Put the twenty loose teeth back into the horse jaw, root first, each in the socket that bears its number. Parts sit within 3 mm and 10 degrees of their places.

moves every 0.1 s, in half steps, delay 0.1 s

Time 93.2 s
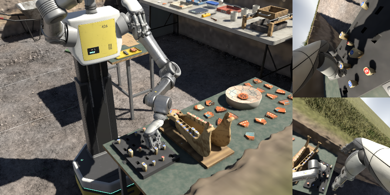C531 R484610588500600500548500412104t509490633i525612635m507613635r489613631e395578573 L498753550524591465583500556007t516467634i517434635m507453580r489457571e523703666

hold
Li501504499
L499498502t501492498i502510497m500500498r500500498
Lt501486495i502516494m500500496r500500497
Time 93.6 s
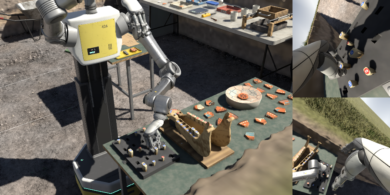C531 R484610588500600500548500412104t509490633i525612635m507613635r489613631e395578573 L498753550524591465583500556005t516465634i517435636m507453580r489457571e523703666

L499488502t501484495i502516494r500500497
L499468502t501484495i503516494m500500497r500500497
L500444502t501484495m500500497r500500497
L505422505500502500500t501484495m500500497r500500497e521478491
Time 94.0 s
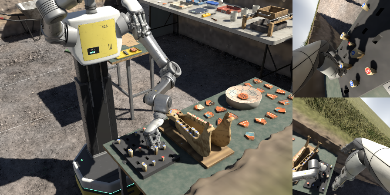C531 R484610588500600500548500412104t509490633i525612635m507613635r489613631e395578573 L498750551524591465583500556003t516464634i517437635m507453576r489457567e524703666

L519412512500504500500t501484495m500500497r500499497
L544416523500504500500t501484495m500500497r500499497
L567432534500506500500t501484495m500500497r500499497
L581448541500506502500t501484495m500500497
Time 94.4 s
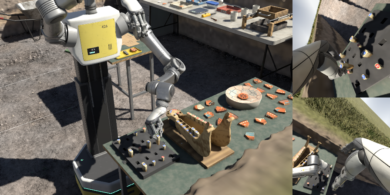C531 R484610588500600500548500413104t509490633i525612635m507613635r489613631e395578573 L503733553523590464584500555003t516464634i518437635m507453572r489456563e532697667

L588458545500506502500t501484495m500500497r500499498
L590464545500506502500t502484495m500499498
L591470547500506502500t502484495m500499498r500498499
L593478546500506502500t502484495m500499499
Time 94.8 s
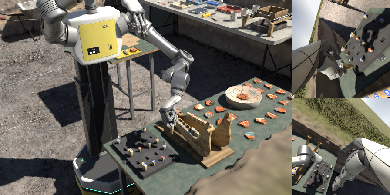C531 R484610588500600500548500413104t509490633i525612635m507613635r489613631e395578573 L521724562521590463586501551003t516464634i518437635m507452569r489455561e544688677

L588490543500506500500t502484495
L576504538500504500500t502484495
L553518527
L524528513
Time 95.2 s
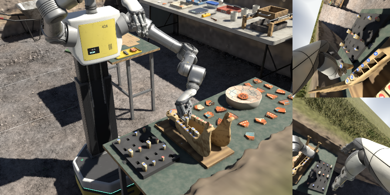C531 R484610588500600500548500412104t509490633i525612635m507613635r489613631e395578573 L540722571518590461588502547004t516464634i518437635m507451568r489453560e551682686

L503524503
L496512501
L496500501
hold
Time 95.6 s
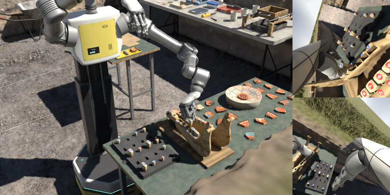C531 R484610588500600500548500412104t509490633i525612635m507613635r489613631e395578573 L544727572518591462588502547004t516464634i518437635m507451568r489453560e551683688

hold
hold
hold
L496496499
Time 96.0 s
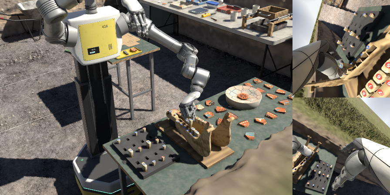C531 R484610588500600500548500412104t509490633i525612635m507613635r489613631e395578573 L544727573518591462588502547004t516464634i518437635m507451568r489453560e551683688

L494496499500502500500
hold
hold
hold
L499504502
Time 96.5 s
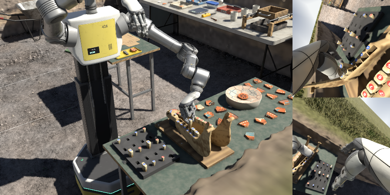C531 R484610588500600500548500412104t509490633i525612635m507613635r489613631e395578573 L543726572518591462589502546004t516464634i518437635m507451568r489453560e551683688

L498512500501498498500
L498522500
L498528500
L496530501
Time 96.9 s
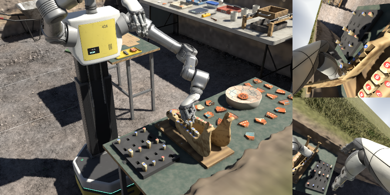C531 R484610588500600500548500412104t509490633i525612635m507613635r489613631e395578573 L544730572519591463588501547004t516464634i518437635m507451568r489453560e550684687

L496528501
L499520502
L499512502
hold
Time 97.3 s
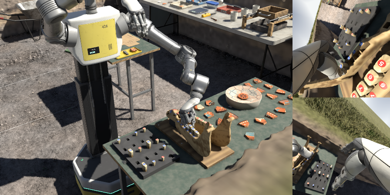C531 R484610588500600500548500412104t509490633i525612635m507613635r489613631e395578573 L544736572519591462588501547004t516464634i518437635m507451568r489453560e549686687

hold
hold
Lt502488496i501512496
Lt501496499i501504499
Lt500501500i501500500
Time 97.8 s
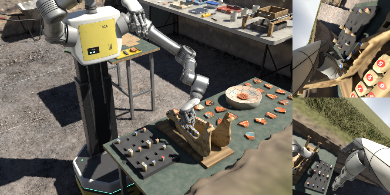C531 R484610588500600500548500412104t509490633i525612635m507613635r489613631e395578573 L544736572519591462588501547004t516464634i517437635m507451568r489453560e548687687

Li500499500
Lt500501500
Li500499500
Lt500503500i500497500
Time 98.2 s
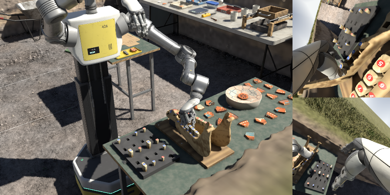C531 R484610588500600500548500412104t509490633i525612635m507613635r489613631e395578573 L544736572519591462588501547007t516466634i517435635m507451568r489453560e548687687

L496498501t499506500i500492500m500501503r500501503
Li499493500m500501505r500503506
Li499496500m500501508r500503507
L496494501m500501508r500502507
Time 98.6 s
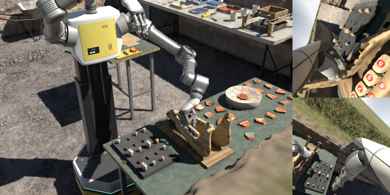C531 R484610588500600500548500412104t509490633i525612635m507613635r489613631e395578573 L544736572519591463588501547015t515471634i517428635m507452571r489455563e548687687

L496476501
L492456500r500500503
L467450497m500499502
L436456490500498500500
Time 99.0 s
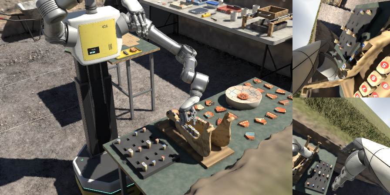C531 R484610588500600500548500412104t509490633i525612635m507613635r489613631e395578573 L543732572519591462588501547016t515472634i517427636m507454578r489457570e549685687

L411478486500494500500
L396500483500494498500
L389516482500494498500e456548471
L389524482500494500500e450552469
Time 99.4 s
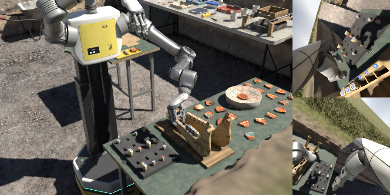C531 R484610588500600500548500412104t509490633i525612635m507613635r489613631e395578573 L526727569521591463587500550016t515472634i517427635m507453580r489457571e547688684

L394530484500494500500e445552467
L396534483500494500500
L398544485500494500500
L407554487500496498500
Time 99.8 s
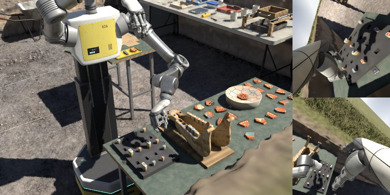C531 R484610588500600500548500412104t509490633i525612635m507613635r489613631e395578573 L503734565523591465584500554016t515472634i517427635m507453580r489457571e535699678

L435562493498496499500
L464566496
L486556501
L496538501500500500500
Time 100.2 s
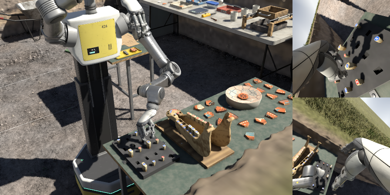C531 R483610588500600500548500412104t509490633i525612635m507613635r489613631e395578573 L489747563524591465582500557016t515472634i517427635m507453580r489457571e524708676

L499518502
hold
hold
hold
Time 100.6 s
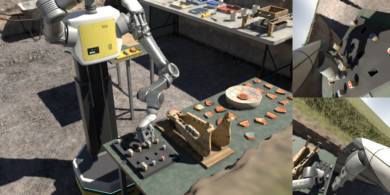C531 R484610588500600500548500412104t509490633i525612635m507613635r489613631e395578573 L489753563524591465582500557016t515472634i517427635m507453580r489457571e522710676

L500498500
hold
Lt501497500i500504500
Lt501496500i500505500
Li500505500
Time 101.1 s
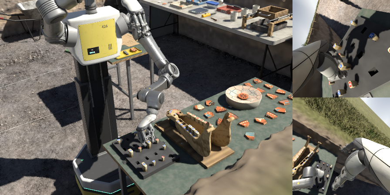C531 R484610588500600500548500412104t509490633i525612635m507613635r489613631e395578573 L489753563524591465582500557015t515471634i517428636m507453580r489457571e522710676

Lt500497500i500505500
Lt500497500i500504500
Lt500497501i500503500
Lt500497501
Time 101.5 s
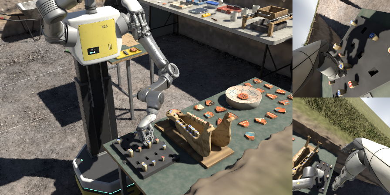C531 R484610588500600500548500412104t509490633i525612635m507613635r489613631e395578573 L489753563524591465582500557008t516467634i517434636m507453580r489457571e522710676

Lt500497499i501505499
Lt501492497i502511497m500500498r500500498
Lt501490496i502513496m500500496r500500497
L499488502t500491497i501510496r500500497
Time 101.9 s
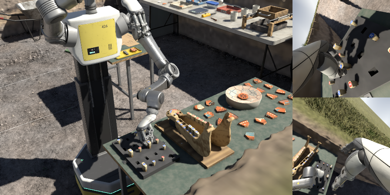C531 R484610588500600500548500412104t509490633i525612635m507613635r489613631e395578573 L489753563524591465582500557006t516466634i517435636m507453579r489457571e522710676

L499468502t501489497i502512496m500500497r500500497
L500442502t501486496i502513496m500500497r500500497
L507418504500502500500t502483495i503516495m500500497r500500497
L527412510500504500500t502483495m500500497r500499497e539464493
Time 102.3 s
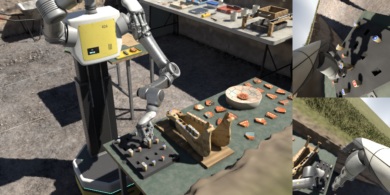C531 R484610588500600500548500412104t509490633i525612635m507613635r489613631e395578573 L489746563524591465582500557005t516466634i517437635m507452575r489456566e524708676

L554418518500506500500t501485496i502515495m500500497r500499497
L576434526500506502500t501487496i501513495m500500497r500499497
L591448528500506502500t501489497i501511496m500500497
L599458530500506502500t501491498i502509497m500500497r500499498
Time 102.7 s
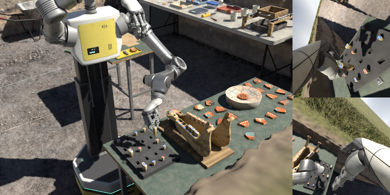C531 R484610588500600500548500413104t509490633i525612635m507613635r489613631e395578573 L499729567522590464584500554005t516466634i517437636m507452571r489455562e535699678

L600464532500506500500t501492498i501508498m500499498
L600472532500506500500t501492498r500499499
L600478532500506502500t501492498i501508498r500499500e537460537
L595490529500504502500t501493499i501507498m500500501r500500501
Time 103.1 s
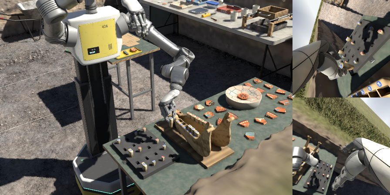C531 R484610588500600500548500412104t509490633i525612635m507613635r489613631e395578573 L521722573520590462587501550006t516466634i517436636m507451568r489454560e547688687

L586504527500504500500t501495499i501505498m500501502r500500502
L562518521t501496499i501504499m500501503r500501503
L527528510t500497499i500503499m500501504r500501503
L505526503i500504499m499501504r500501503
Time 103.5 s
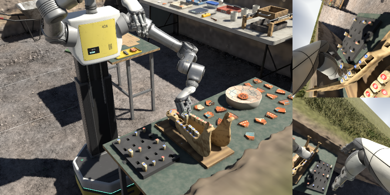C531 R484610588500600500548500412104t509490633i525612635m507613635r489613631e395578573 L539723579518590461588502547006t516466634i517436636m507452570r489454562e552683694

Lt501496499
L496500501t501494499i501505499
Li501506498
Lt501494498m500499499r500500499
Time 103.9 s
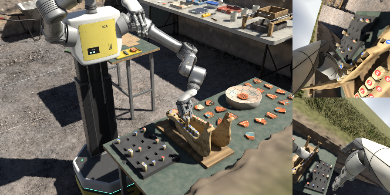C531 R484610588500600500548500412104t509490633i525612635m507613635r489613631e395578573 L540727579518591462588502547006t516466634i517435636m507453574r489455565e551685694

L496502501t501496499i501505499
L496508499r499500500
L494516499501500498500t501492498i501508498
L496522501t501493498m500500499r500499499
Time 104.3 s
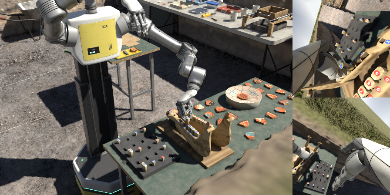C531 R484610588500600500548500412104t509490633i525612635m507613635r489613631e395578573 L540728579518591462588502547006t516466634i517436636m507452573r489455565e551685694

L496528501t501494499i500506498
L496530501t501496499i500505498r501500499
L497526503i500504499m500500501r500501501
L497514503t501496499i500503499m500500502r500501502
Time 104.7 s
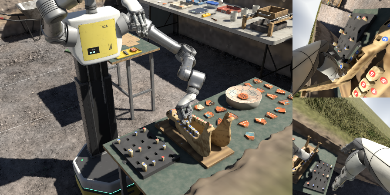C531 R484610588500600500548500412104t509490633i525612635m507613635r489613631e395578573 L540734579519591462588501547006t516467634i517436636m507452572r489455564e549687694

L496506501t501494499i501505499
L498500500
hold
Lt501496499i500505499
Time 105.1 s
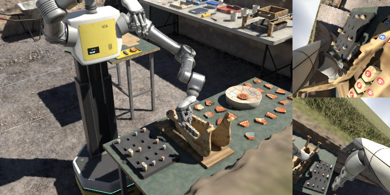C531 R484610588500600500548500412104t509490633i525612635m507613635r489613631e395578573 L540736579519591462588501547006t516466634i517436636m507452574r489456566e549688694

Lt501497499i500504499
Lt500498499i500502499
Lt500499500i501500500
Lt500500501i500499500
Lt500501500i500499500
Li500499500
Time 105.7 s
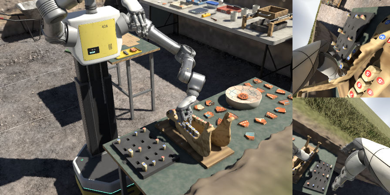C531 R484610588500600500548500412104t509490633i525612635m507613635r489613631e395578573 L540736579519591462588501547008t516467635i517434636m507452574r489455566e549688694

Lt500501500i500498500
Lt499504500i499495500
Lt499507499i499492499m500500502r500501503
Lt499504499r500501504
Lt500501500i500497500m500500502r500501504
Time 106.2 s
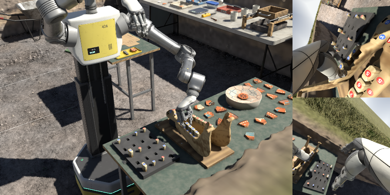C531 R484610588500600500548500412104t509490633i525612635m507613635r489613631e395578573 L540736579519591462588501547014t515471634i517430636m507452574r489456566e549688694

Lm500500502
Lm500500502r500500502
L496486501m500500502
L496466501m500500502
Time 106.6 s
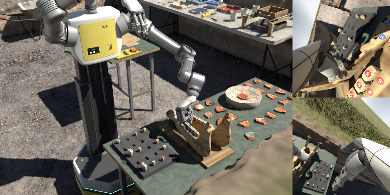C531 R484610588500600500548500412104t509490633i525612635m507613635r489613631e395578573 L540736579519591462588501547017t515472634i517426636m507452577r489457571e549688694

L482450494m500500502
L455448484
L426464472500498500500
L407486462500496500500
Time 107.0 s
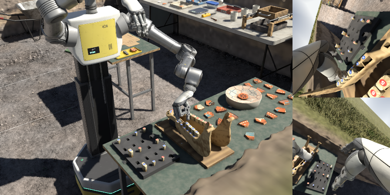C531 R484610588500600500548500412104t509490633i525612635m507613635r489613631e395578573 L534727576519591462588501547017t515472634i517426636m507453579r489457571e550686692

L398504458500496500500
L396508458500496500500
L394510459500496500500
L394514461498496499500
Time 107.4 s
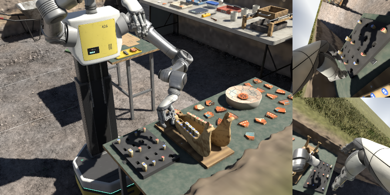C531 R484610588500600500548500412104t509490633i525612635m507613635r489613631e395578573 L513728567520591464587500550017t515472634i517426636m507453580r489457571e543692682

L396518460498496499500e436542445
L398520460500496500500
L398524460500494500500
L398526460
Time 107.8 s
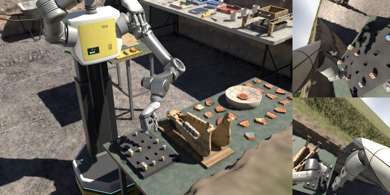C531 R484610588500600500548500412104t509490633i525612635m507613635r489613631e395578573 L491732558522591465585500553017t515472634i517426636m507453580r489457571e530700670

L401532461498496499500
L405538462498496499500
L423550470500496500500
L451562483
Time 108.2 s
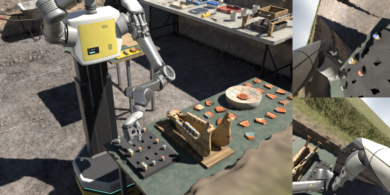C531 R484610588500600500548500412104t509490633i525612635m507613635r489613631e395578573 L470740549524591465583500556017t515472634i517426636m507452580r489457571e515706659

L478560493
L494548501498500500500
L501530504
hold
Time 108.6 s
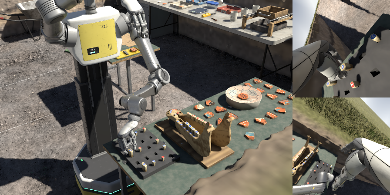C531 R484610588500600500548500412104t509490633i525612635m507613635r489613631e395578573 L466752548524591466583500557017t515472634i517426636m507452580r489457571e507709658

hold
hold
hold
L500500502
L502500501
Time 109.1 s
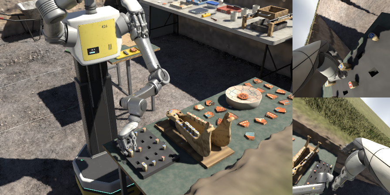C531 R483610588500600500548500412104t509490633i525612635m507613635r489613631e395578573 L466752548524591465583500556017t515472634i517426636m507452580r489457571e506710659

hold
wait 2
Lt501496500i500506500
Lt501494500i500507500
Li500507499
